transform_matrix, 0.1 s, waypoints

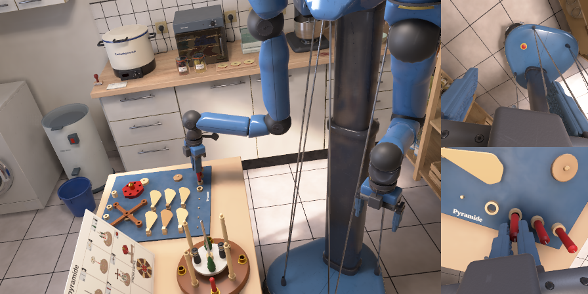R 266 -474 93, 10 -4 -99, -32 -95 0, 12. L 220 235 175, 0 0 -100, 0 -100 0, 94. Base. Camera 1005 470 1008, -56 -60 -57, -65 75 -14
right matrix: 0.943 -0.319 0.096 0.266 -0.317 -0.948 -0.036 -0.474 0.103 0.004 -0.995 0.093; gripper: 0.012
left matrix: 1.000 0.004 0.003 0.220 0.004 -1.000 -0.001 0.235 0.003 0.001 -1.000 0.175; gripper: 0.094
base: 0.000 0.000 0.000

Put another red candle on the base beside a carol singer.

right matrix: 0.940 -0.327 0.096 0.273 -0.325 -0.945 -0.037 -0.467 0.102 0.004 -0.995 0.113; gripper: 0.000
left matrix: 1.000 0.004 0.003 0.220 0.004 -1.000 -0.002 0.235 0.003 0.002 -1.000 0.175
base: 0.000 0.000 0.001
